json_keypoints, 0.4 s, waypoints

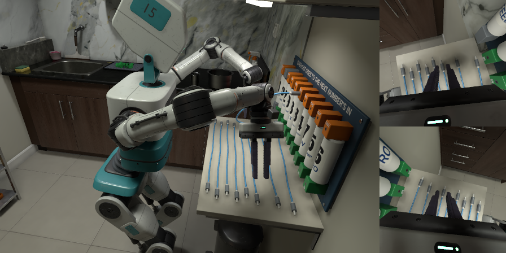R 488 -245 93, 11 -42 -90, -99 -12 -7, 23. L 489 224 80, 12 42 -90, 99 -12 7, 23. Base. Camera 326 -859 582, -10 87 -48, 99 14 4
{"right": {"points": [474.4, -194.7, 201.3, 509.2, -241.9, 94.4, 466.3, -247.2, 91.5]}, "left": {"points": [475.3, 173.5, 187.8, 510.9, 220.9, 81.2, 468.1, 226.3, 78.1]}, "base": [0.0, 0.0, 0.000]}

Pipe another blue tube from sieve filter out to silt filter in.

{"right": {"points": [491.1, -207.4, 159.3, 512.1, -258.1, 50.3, 468.8, -257.7, 50.4]}, "left": {"points": [493.3, 180.5, 160.0, 514.9, 230.9, 51.1, 471.7, 231.1, 51.2]}}
